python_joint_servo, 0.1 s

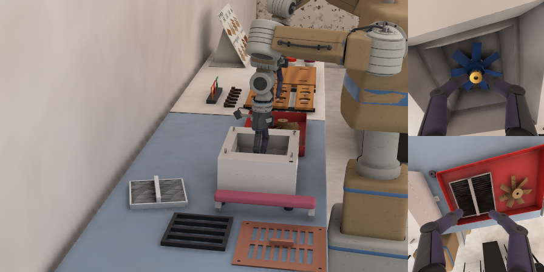R joints 111 41 -117 114 -72 9 -99, 359 -290 955, 0 0 -100, -17 -99 0, 48, tips 0 -33 146, 0 32 146. L joints 94 -8 -116 84 -63 6 -93, 346 31 857, 0 0 -100, -11 -99 0, 24, tips 0 21 145, 0 -20 145. Torso joints 533. Base. Camera 47 1787 1576, 25 -91 -35, -97 -26 0
right.servo_j([1.944, 0.714, -2.038, 1.998, -1.253, 0.151, -1.727])
right.gripper.move(0.048)
right.move_thumb(0.000, -0.033, 0.146)
right.move_index(0.000, 0.032, 0.146)
left.servo_j([1.637, -0.147, -2.031, 1.462, -1.108, 0.100, -1.626])
left.gripper.move(0.024)
left.move_thumb(0.000, 0.021, 0.145)
left.move_index(0.000, -0.020, 0.145)
torso.move(0.533)
base.move(0.000, 0.000, 0.000)

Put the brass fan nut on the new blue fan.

right.gripper.move(0.049)
right.move_thumb(0.000, -0.034, 0.146)
right.move_index(0.000, 0.033, 0.146)
left.servo_j([1.580, -0.130, -1.946, 1.440, -1.200, 0.036, -1.180])
left.gripper.move(0.026)
left.move_thumb(0.000, 0.023, 0.145)
left.move_index(0.000, -0.022, 0.145)
